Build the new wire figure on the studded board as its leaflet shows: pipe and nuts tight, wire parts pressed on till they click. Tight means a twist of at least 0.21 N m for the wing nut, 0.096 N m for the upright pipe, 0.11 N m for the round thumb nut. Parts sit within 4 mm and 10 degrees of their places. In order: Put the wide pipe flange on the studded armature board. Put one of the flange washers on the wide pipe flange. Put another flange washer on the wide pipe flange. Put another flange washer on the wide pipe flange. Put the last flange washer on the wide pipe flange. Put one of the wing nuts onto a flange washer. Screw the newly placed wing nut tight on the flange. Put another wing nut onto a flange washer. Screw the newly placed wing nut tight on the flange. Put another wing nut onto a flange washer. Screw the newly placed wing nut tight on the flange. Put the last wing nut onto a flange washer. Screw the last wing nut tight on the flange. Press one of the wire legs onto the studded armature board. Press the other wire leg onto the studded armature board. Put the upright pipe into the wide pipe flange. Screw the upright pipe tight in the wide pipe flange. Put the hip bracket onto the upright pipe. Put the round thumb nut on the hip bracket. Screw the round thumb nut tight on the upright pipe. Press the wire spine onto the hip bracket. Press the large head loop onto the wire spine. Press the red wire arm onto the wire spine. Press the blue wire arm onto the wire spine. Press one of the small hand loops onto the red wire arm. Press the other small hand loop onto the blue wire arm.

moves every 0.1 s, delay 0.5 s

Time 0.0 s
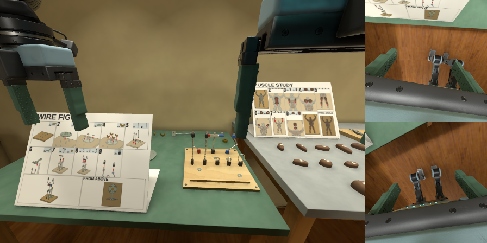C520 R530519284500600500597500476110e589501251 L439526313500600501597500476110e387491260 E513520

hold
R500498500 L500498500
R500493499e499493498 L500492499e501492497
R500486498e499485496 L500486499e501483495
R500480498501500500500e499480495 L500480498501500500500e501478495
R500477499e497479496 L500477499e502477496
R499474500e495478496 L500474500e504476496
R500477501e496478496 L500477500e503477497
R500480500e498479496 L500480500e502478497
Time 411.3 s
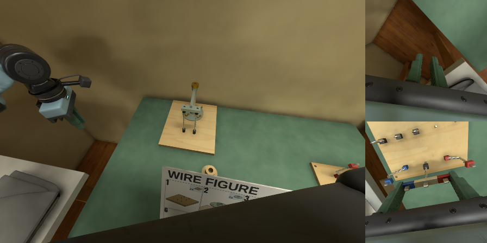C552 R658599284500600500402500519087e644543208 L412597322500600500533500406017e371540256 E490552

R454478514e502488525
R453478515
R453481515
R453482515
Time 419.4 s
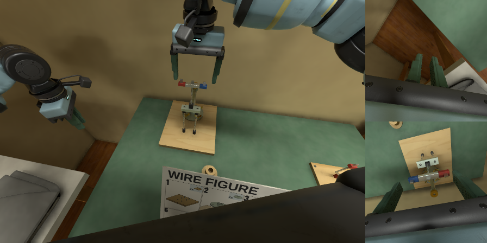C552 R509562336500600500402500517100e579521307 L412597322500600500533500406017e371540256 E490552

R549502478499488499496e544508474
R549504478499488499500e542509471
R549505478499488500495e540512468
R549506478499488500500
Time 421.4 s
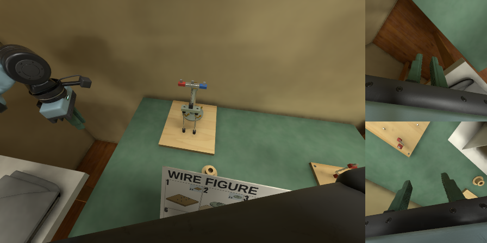C552 R612570288499600500422500437059e646546226 L412597322500600500533500406017e371540256 E490552

R544524480500488500496
R543525481501489499500
R541527482501489499496e495505489 L500500500
R540529482500488500500e497507493
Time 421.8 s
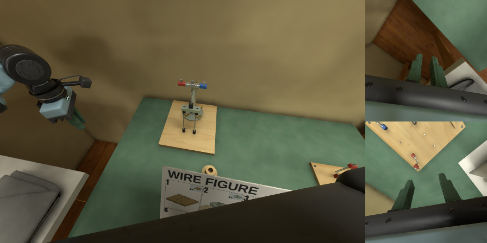C552 R633579279500600500435499424050e643539205 L412597322500600500533500406017e371540257 E490552

R539531483500488500496e499509497
R537534484500488499500e500510499
R534538485500488499496e501510501
R529541487500489499500e502511504
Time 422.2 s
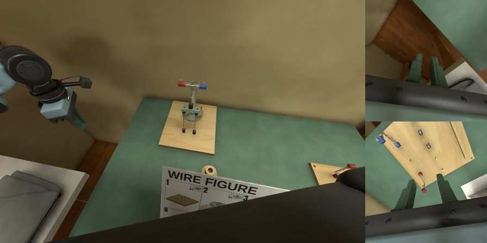C552 R652590270500600500449500414042e639538195 L412598322500600500533500406017e371540257 E490552

R523543490500491499500e503512507
R515541494500494500500e503511508
R509532497501496500500e503510507
R503520499e501506503
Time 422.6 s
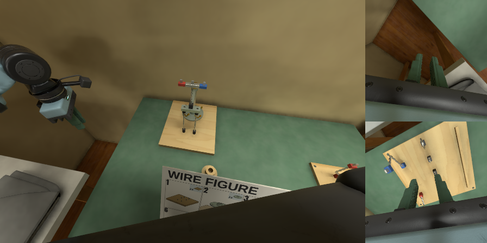C552 R669603262500600500465500406034e638541192 L412597322500600500533500406017e371540256 E490552

R500510500500499499500e501503502
R500504500
hold
hold
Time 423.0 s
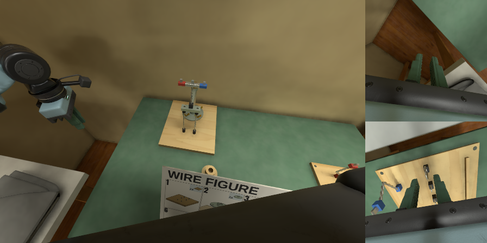C552 R680621257500600500478499402030e639545195 L412597322500600500533500406017e371540256 E490552

hold
R499505499
R498511499
R499513500
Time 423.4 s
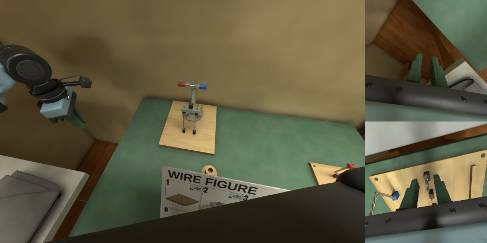C552 R681628257500600500481500402030e640549197 L412598322500600500533500406017e371540257 E490552

R500511500
R500506500
R500502500
hold
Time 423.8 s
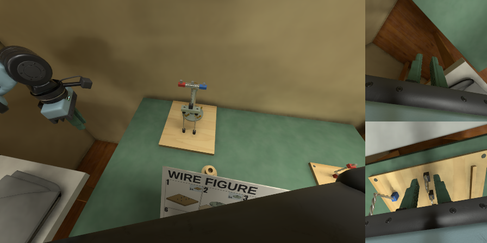C552 R681629257500600500481500402030e640549197 L412598322500600500533500406017e371540257 E490552

hold
R500500500500500500470
hold
hold
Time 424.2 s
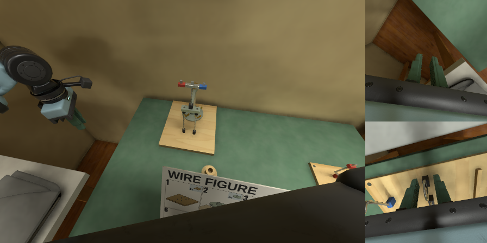C552 R680634257500600500481500402030e640550198 L412598322500600500533500406017e371540257 E490552

hold
hold
hold
R500496500
R500488500
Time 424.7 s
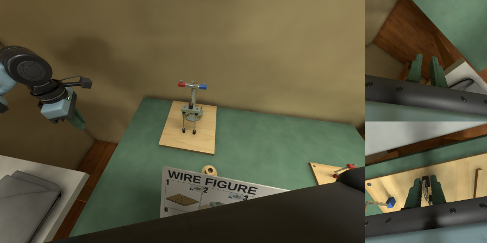C552 R680634257500600500481500402011e640550198 L412598322500600500533500406017e371540257 E490552

R499479501e498495495
R497472503e497495493
R494464508e498492495
R490458515e501488501
R485457522e503488506
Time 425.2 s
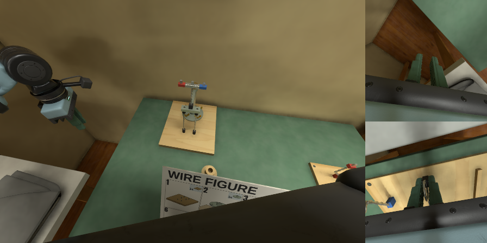C552 R680633257500600500481500402011e640550198 L412598322500600500533500406017e371540257 E490552

R481460527e504490510
R478463530e505492514
R476466532e506496517
R474468534500500501500
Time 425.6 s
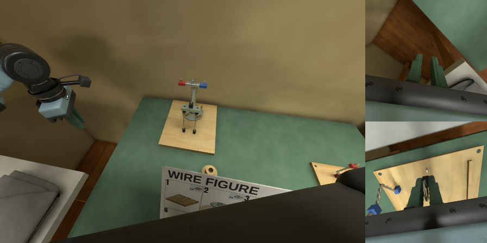C552 R679620258501600500481500402011e639545195 L412596322500600500533500406017e371540256 E490552

R473471535
R472473535
R471474535e506499529
R469476535e506504534
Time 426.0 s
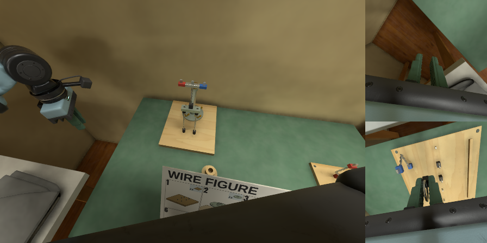C552 R671602269501600500480500402011e641541199 L412597322500600500533500406017e371540257 E490552

R468477534
R466477534
R464479533
R463480532
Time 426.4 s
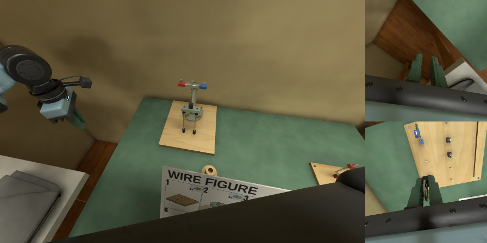C552 R660589285500600500480500402011e644540210 L412597322500600500533500406017e371540257 E490552

R462481531
R461482530
R459482528
R458483526
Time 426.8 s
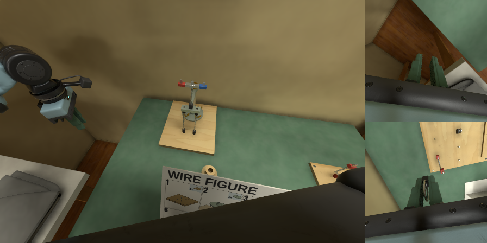C552 R645578300500600500480500402011e646540225 L412598322500600500533500406017e371540257 E490552

R457484525
R456485523e484496541 Le500500501
R454486522e482490537 Le500500501
R452486519e480487536
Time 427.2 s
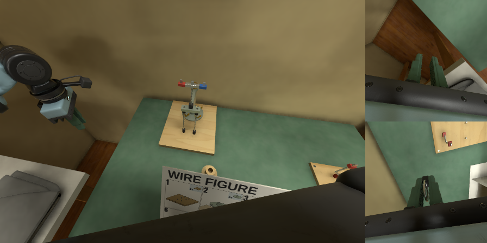C552 R629570314500600500480500402011e645541244 L412597322500600500533500406017e371540257 E490552

R452487517e478488534
R451489515e477486531
R450490513e477479526
R449490511e476475523
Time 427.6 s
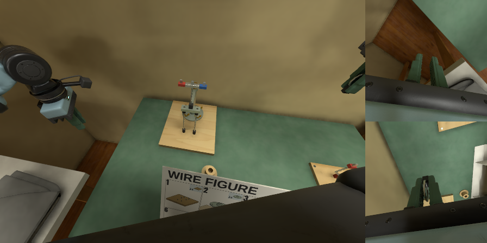C552 R610562325500600500480500402011e639540263 L412597322500600500533500406017e371540257 E490552

R448491509e474473521
R448492507e472475520
R448493505e469480521
R448495503e467487522
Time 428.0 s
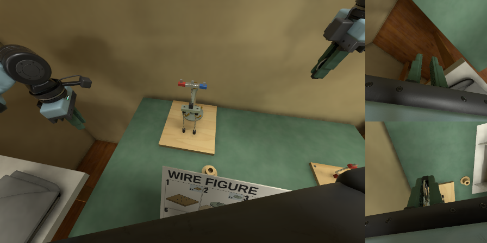C552 R588556333500600500480500402011e629535278 L412597322500600500533500406017e371540257 E490552

R447496502e466490521
R447498500e464491520
R447499499500499500500e463490517
R448502498
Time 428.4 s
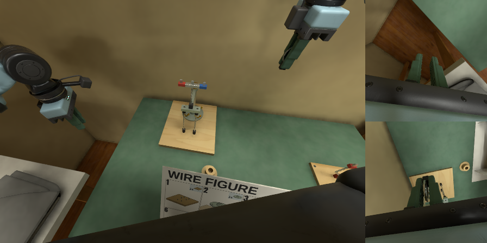C552 R565552338500600500480500402011e618523288 L412597322500600500533500406017e371540257 E490552

R448504496
R450510496
R454516496
R466518497
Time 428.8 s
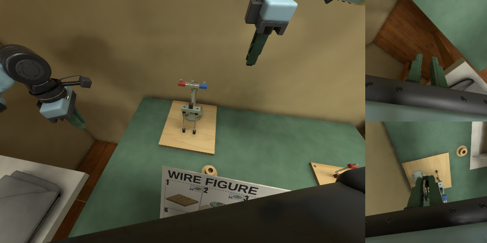C552 R542551339500600500480500402011e602518297 L412597322500600500533500406017e371540257 E490552

R482517498
R494512499
hold
R500501500
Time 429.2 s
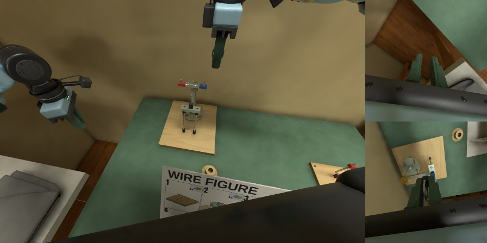C552 R519553338501600500481500402011e585516304 L412597322500600500533500406017e371540257 E490552

hold
hold
R499501500
R497502500
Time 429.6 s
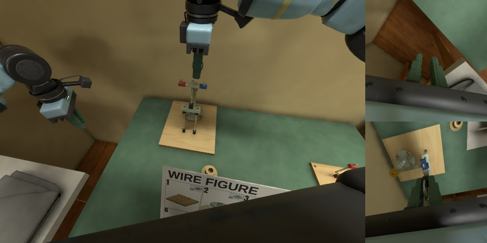C552 R509560337500600500481500402011e578518306 L412597322500600500533500406017e371540257 E490552

R495502501500501500500
R495502501
R496502501
R498502501
R499503500
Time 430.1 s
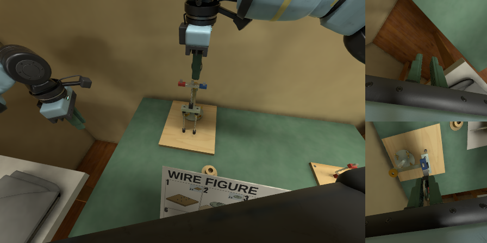C552 R509560337500600500481500402011e578519307 L412597322500600500533500406017e371540257 E490552

R499503500
R500503500
R500504500
R500506500
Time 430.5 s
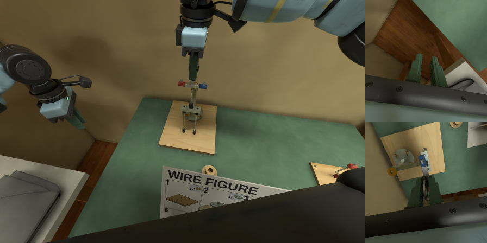C552 R507561337500600500480500402011e576519307 L412597322500600500533500406017e371540257 E490552

R500506500
R500504500
R500503500
R500503500
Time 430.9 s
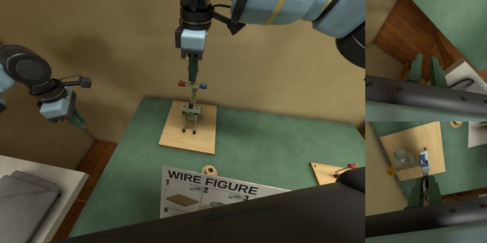C552 R507562337500600500480500402011e576520307 L412597322500600500533500406017e371540257 E490552

R500504500
R500505500
R500506500
R500508500
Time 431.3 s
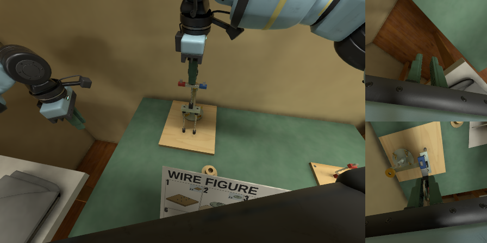C552 R507565337500600500480500402011e576521307 L412597322500600500533500406017e371540257 E490552

R500509500
R500510501
hold
R500500501500500500500
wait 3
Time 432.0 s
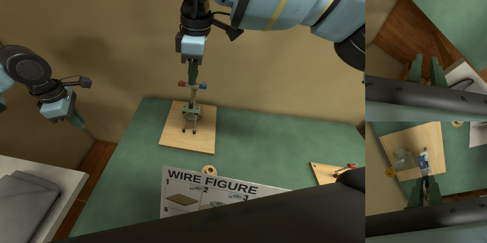C552 R507565337500600501480501402011e577521308 L412597322500600500533500406017e371540257 E490552

hold
hold
R500499500
hold
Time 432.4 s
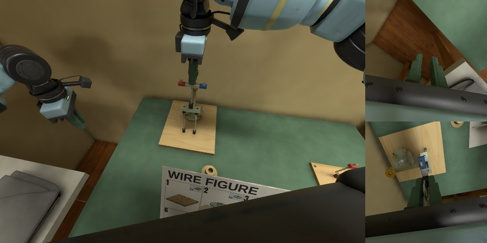C552 R507565337500600500480500402011e577521307 L412597322500600500533500406017e371540256 E490552

hold
hold
hold
R499499500499500500513
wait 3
R500495500
R500487500
R501479500
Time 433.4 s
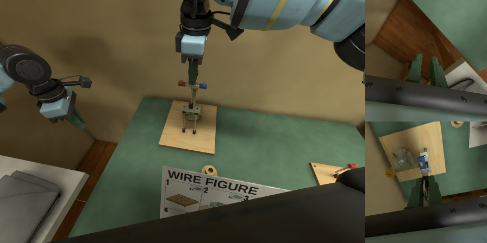C552 R507565337500600500480500402011e576521308 L412597322500600500533500406017e371540256 E490552

R501474500500501500500
R506474498500502500500
R516480496500503500500
R528490493500507500500
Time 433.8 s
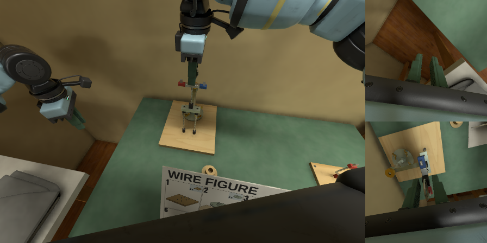C552 R507564337500600500480500402024e576521307 L412597322500600500533500406017e371540256 E490552

R540500489500512499500
R545508486500515499500
R546513485500516499500e547506484
R546516484500516499500e545506481
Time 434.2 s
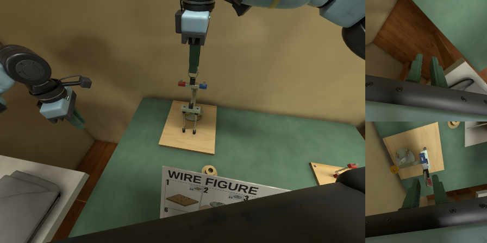C552 R508553337500600500479500402024e576516306 L412597322500600500533500406017e371540257 E490552

R545518484500516499500
R545519484499517499500
R544519484499517499500
R544520483500516499503
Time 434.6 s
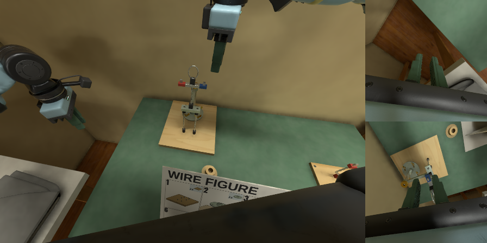C552 R524552332501600500463500407024e591516302 L412597322500600500533500406017e371540256 E490552

R544520483500516499500
R544520483500516499500
R544521483500516499500
R543521483500516499500
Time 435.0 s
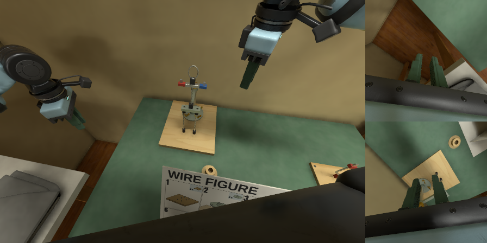C552 R544560325502600500441501419024e611521293 L412597322500600500533500406017e371540257 E490552

R543521483500516499500
R543521483500516499500
R544522483500516499500
R543521483500516499500
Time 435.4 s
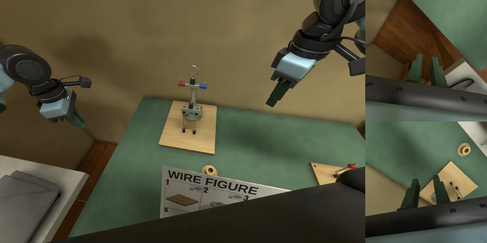C552 R566570316503600500421502439027e630531276 L412597322500600500533500406017e371540256 E490552

R543521482500517499500
R543522482501517499500
R543521483501516499500e506516455
R543521483500516499500e503517458
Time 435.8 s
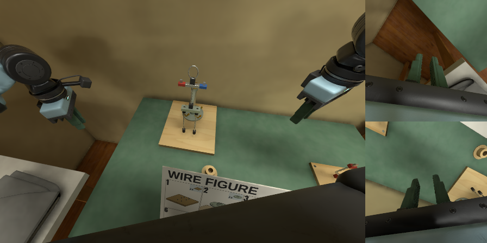C552 R582578309503600499409503458027e639538262 L412597322500600500533500406017e371540256 E490552

R543521483500516499500
R543521483501515498503
R543521483501514498500
R538519485501511499500e496508471
